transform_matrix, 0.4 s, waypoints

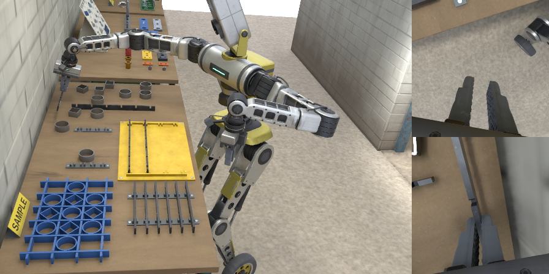R 531 -568 73, 21 -12 -97, 85 -47 24, 6. L 325 345 151, 0 0 -100, -86 -51 0, 18. Base. Camera 1222 1248 975, -56 -65 -51, -79 61 10
right matrix: 0.489 0.848 0.206 0.531 0.872 -0.475 -0.117 -0.568 -0.001 0.237 -0.972 0.073; gripper: 0.006
left matrix: 0.508 -0.861 -0.004 0.325 -0.861 -0.508 0.001 0.345 -0.003 0.003 -1.000 0.151; gripper: 0.018
base: 0.000 0.000 0.000

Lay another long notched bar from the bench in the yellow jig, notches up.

right matrix: 0.486 0.861 0.153 0.481 0.874 -0.479 -0.080 -0.411 0.005 0.172 -0.985 0.092; gripper: 0.000
left matrix: 0.508 -0.861 -0.004 0.325 -0.861 -0.508 0.000 0.345 -0.002 0.003 -1.000 0.151
